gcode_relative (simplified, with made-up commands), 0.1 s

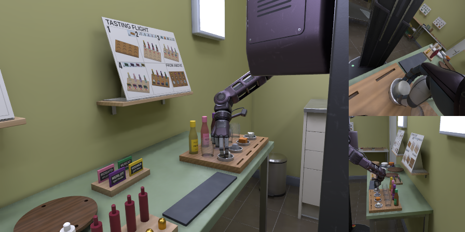R 369 -97 899, -3 -2 -100, -66 75 1, 32, tips 13 16 104, 20 60 106, 5 61 105, -8 36 47, -18 35 43. Base. Camera -220 428 1178, 86 -47 -18, -48 -87 -4

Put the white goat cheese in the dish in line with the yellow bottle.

G91 G1 X-0.7 Y-0.2 Z8.3 A0.0 B0.0 C0.0 S43.6
M100 (thumb) -0.1 -3.8 0.1
M100 (index) -0.1 5.7 -0.6
M100 (middle) 0.0 3.6 0.2
M100 (little) -0.3 0.0 1.0
